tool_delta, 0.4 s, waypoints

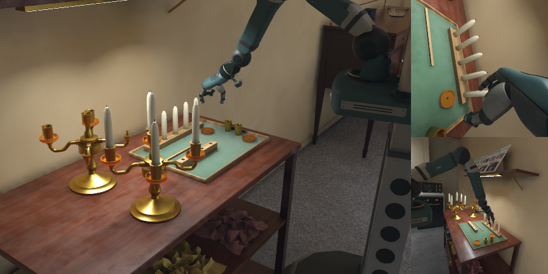R 37 588 1731, 4 93 37, -100 2 7, 41, tips 15 8 124, 15 85 125, 6 44 74. Base. Camera 1503, 1 40 92, 100 -2 0

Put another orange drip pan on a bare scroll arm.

R532520605496495497500t500500500i500500500m500500500 B500500500
